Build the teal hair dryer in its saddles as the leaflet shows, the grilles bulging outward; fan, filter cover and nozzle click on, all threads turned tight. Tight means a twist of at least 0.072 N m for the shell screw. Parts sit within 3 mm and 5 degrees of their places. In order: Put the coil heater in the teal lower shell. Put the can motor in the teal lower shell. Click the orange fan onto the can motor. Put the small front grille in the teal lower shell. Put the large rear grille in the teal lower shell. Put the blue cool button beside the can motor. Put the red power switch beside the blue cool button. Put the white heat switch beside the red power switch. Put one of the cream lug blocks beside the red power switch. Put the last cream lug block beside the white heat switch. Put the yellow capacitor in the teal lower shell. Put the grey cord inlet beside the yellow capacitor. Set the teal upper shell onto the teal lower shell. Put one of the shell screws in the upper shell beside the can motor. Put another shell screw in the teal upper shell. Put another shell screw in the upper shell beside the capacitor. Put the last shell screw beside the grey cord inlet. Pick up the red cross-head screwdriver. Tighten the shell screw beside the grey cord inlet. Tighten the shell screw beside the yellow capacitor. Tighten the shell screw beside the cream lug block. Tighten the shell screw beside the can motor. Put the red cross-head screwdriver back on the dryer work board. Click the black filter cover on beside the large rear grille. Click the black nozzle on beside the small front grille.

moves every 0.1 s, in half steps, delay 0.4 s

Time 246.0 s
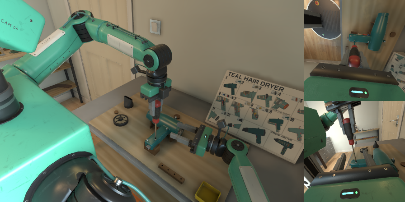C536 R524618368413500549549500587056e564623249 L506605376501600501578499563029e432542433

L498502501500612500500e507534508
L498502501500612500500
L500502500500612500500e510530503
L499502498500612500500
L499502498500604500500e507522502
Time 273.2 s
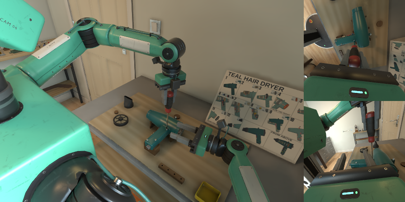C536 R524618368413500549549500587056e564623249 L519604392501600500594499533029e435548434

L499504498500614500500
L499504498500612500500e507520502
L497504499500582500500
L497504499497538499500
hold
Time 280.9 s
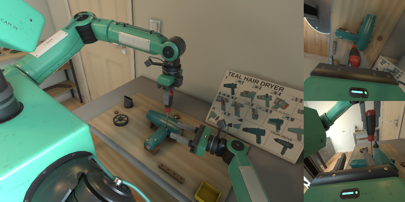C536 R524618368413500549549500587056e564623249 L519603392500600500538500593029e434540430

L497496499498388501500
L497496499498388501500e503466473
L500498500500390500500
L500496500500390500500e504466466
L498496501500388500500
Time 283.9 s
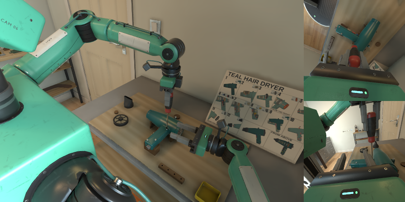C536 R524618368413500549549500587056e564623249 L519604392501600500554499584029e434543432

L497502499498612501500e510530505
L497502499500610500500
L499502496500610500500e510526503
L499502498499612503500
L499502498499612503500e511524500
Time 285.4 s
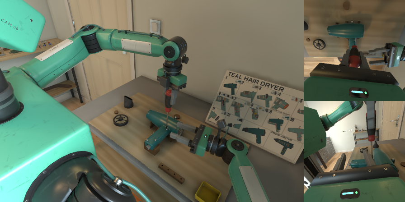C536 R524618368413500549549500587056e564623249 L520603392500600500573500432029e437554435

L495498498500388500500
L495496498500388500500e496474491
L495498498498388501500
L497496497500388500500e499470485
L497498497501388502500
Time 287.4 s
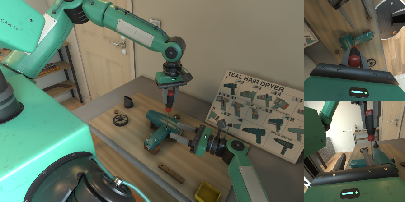C536 R524618368413500549549500587056e564623249 L520603391500600500407500464029e434519415

L497506499500502500500
L497512499500512500500
L497508499500550500500e506520515
L495502498500590500500e502530527
L493502498499608498500
L494502500497612499500e501544538
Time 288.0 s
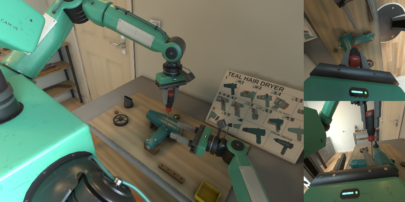C536 R524618368413500549549500587056e564623249 L520604391500600500407500463029e434520415

L494502502497612499500
L494502500499612498500e502542529
L494502500500614500500
L496502500500614500500e505542524
L494502502498612501500
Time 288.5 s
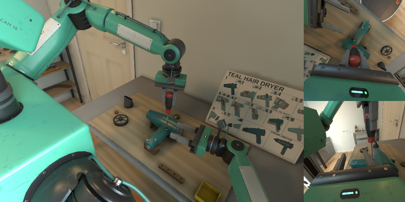C536 R524618368413500549549500587056e564623249 L519605391500600501408500540029e434527422

L494502502497612499500e504542522
L494502502497612499500
L496502501498614501500e507538514
L498502501500614500500
L497502499500612500500e507536512
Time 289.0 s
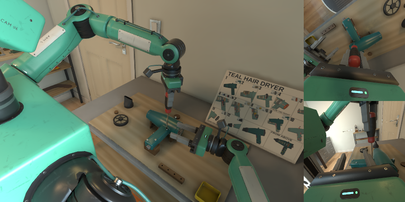C536 R524618368413500549549500587056e564623249 L519605391500600501492499600029e434537429

L498502501498612501500e506532511
L498502501498612501500
L498502501498612501500e507534508
L498502501498614501500
L497502499498614501500e505530507
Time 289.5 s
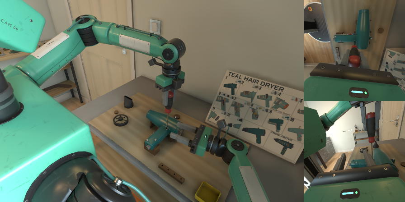C536 R524618368413500549549500587056e564623249 L519605392500600501584499554029e435546433

L497502499498612501500
L497502497498612501500e509522501
L497502497498604501500
L497496497498566501500
L496492500498516501500
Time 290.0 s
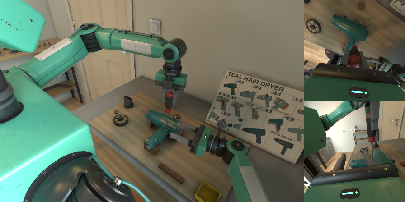C536 R524618368413500549549500587056e564623249 L520605392500600501588500452029e437553435

L496490500498456501500e500486496
L494490500500410500500e498478494
L494492500501392502500e496478495
L494498502501388502500e498480494
L496498501500388500500
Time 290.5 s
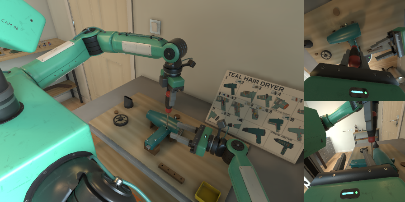C536 R524618368413500549549500587056e564623249 L520604392500600500536500407029e438557435

L494498500500388500500e496480495
L493496498501388502500
L495496498501388502500e498474490
L497496497500388500500
L495498498500388500500e496474491
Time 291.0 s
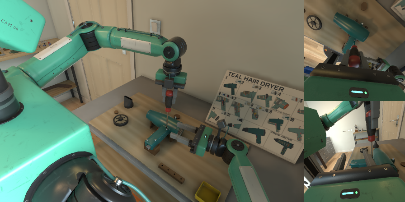C536 R524618368413500549549500587056e564623249 L519603392500600500598500479029e436551434

L495498498500388500500
L497496497500388500500e501470485
L497498497498388501500e501466480
L499498496498390501500
L499498496501390502500e502470478
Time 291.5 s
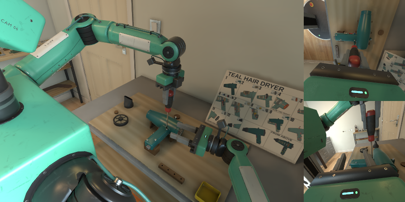C536 R524618368413500549549500587056e564623249 L519603392500600500565500576029e435543432

L499496498501388502500
L499496498500388500500e502466476
L499498498500388500500
L497496499500388500500e503466469
L500496500500388500500
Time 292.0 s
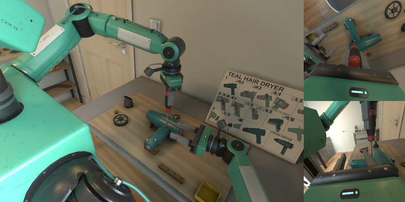C536 R524618368413500549549500587056e564623249 L519603391500600500454500589029e434532425

L501496502500388500500e506466464
L501498502500396500500
L498496501500436500500
L496498500
hold
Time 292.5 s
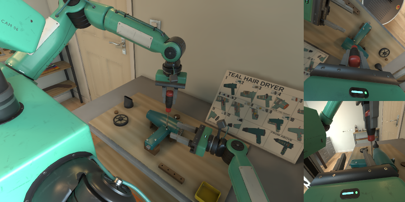C536 R524618368413500549549500587056e564623249 L520603391500600500401500512029e434524419

L496498500500500500500
hold
L497498499
L497504499502502499500
L497510499502510499500
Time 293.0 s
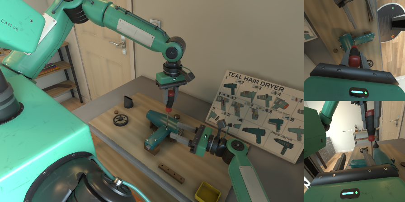C536 R524618368413500549549500587056e564623249 L520603391500600500407500463029e434519414

L496508500500550500500e506520515
L496502500500592500500e503532531
L494500500499608498500
L494500500499610498500e501542536
L494500500497610499500
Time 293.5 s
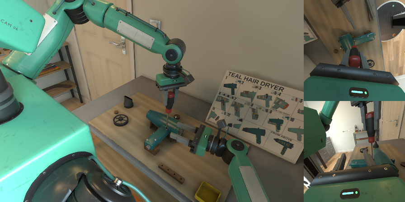C536 R524618368413500549549500587056e564623249 L520605391500600501402500479029e435521415

L495500498500612500500e502542529
L496500500500612500500e503538525
L494502500497612499500
L494502500497612499500e503542525
L496502500498612501500
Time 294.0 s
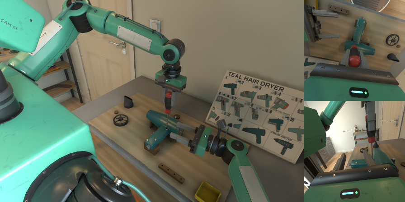C536 R524618368413500549549500587056e564623249 L519605391501600501426500567029e434529423

L496502501498612501500e506538517
L496502501498610501500
L496502500498610501500e507538514
L497502499498612501500
L497502499498612501500e508534510
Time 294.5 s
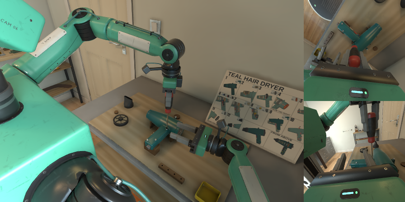C536 R524618368413500549549500587056e564623249 L519605392501600501525499597029e434539430

L497502499496612501500
L497502499496612501500e508530505
L497502499498612501500
L499502498498612501500e510528503
L499502498498612501500
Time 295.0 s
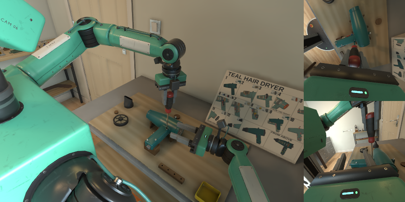C536 R524618368413500549549500587056e564623249 L519605392500600501597499525029e435547433

L497502497498612501500e510528503
L497500497498604501500
L497496497498564501500
L495490498498512501500
L496488500500454500500e500486496
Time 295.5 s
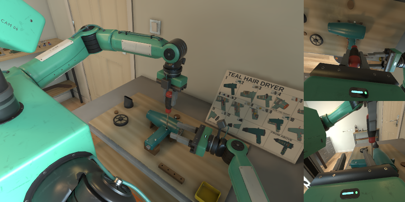C536 R524618368413500549549500587056e564623249 L520605392500600500568500426029e437555435

L496490500501410502500e497472493
L494494500501392502500e496476495
L494498502500390500500
L494498500500388500500e496480495
L494498500501388502500
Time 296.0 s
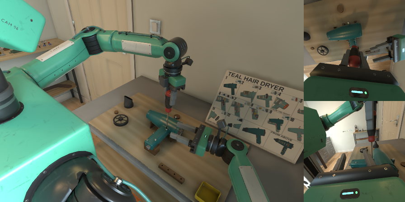C536 R524618368413500549549500587056e564623249 L520603392500600500557500418029e437556435

L495496498501388502500e496472491
L495496498500388500500
L495496498500388500500e496474491
L496498500500388500500
L497498497500388500500e499470485
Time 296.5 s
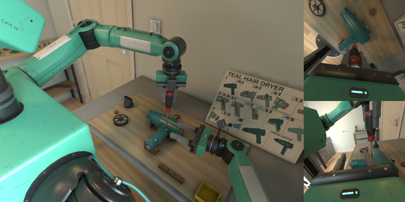C536 R524618368413500549549500587056e564623249 L519603392499600500599501511029e436550434

L497498497500388500500
L497496497501388502500e502470482
L497496497499390503500
L499498496500388500500e502466478
L499498498500388500500
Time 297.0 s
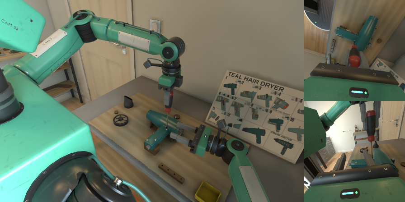C536 R524618368413500549549500587056e564623249 L519603392501600500537500593029e434541431

L499496498500388500500e503466473
L499496498500388500500
L499496498500388500500e505466468
L500498500500388500500
L500496500500388500500e507466463
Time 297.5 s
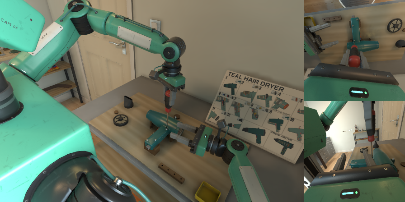C536 R524618368413500549549500587056e564623249 L519603391500600500436500577029e434532425

L498496501500398500500
L498496501500438500500
L498498501500478500500
hold
hold
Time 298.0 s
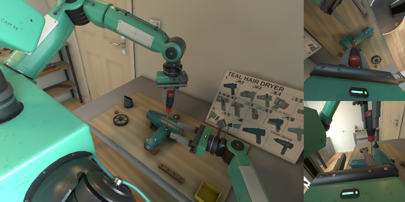C536 R524618368413500549549500587056e564623249 L520603391500600500404500472029e434520415

L496506500
L496512500500510500500
L496508500500544500500e506518511
L495502498500578500500e502526523
L495500498501594497500
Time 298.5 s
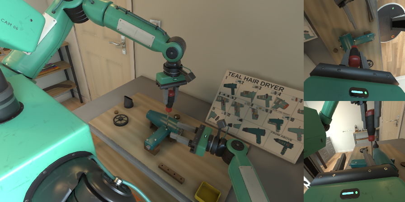C536 R524618368413500549549500587056e564623249 L520603391500600500407500462029e435519414

L494500500499598498500e500538534
L494500500498598501500
L496500500500596500500e504536526
L496500500500596500500
L494500500497594499500e503536525
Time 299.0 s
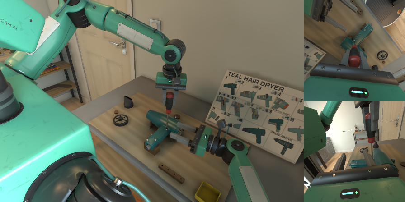C536 R524618368413500549549500587056e564623249 L520605391500600501402500522029e435524419

L494500500497576499500
L496500500498556501500
L497500499498548501500
L496500500498546501500e503518507
L495500498497546499500
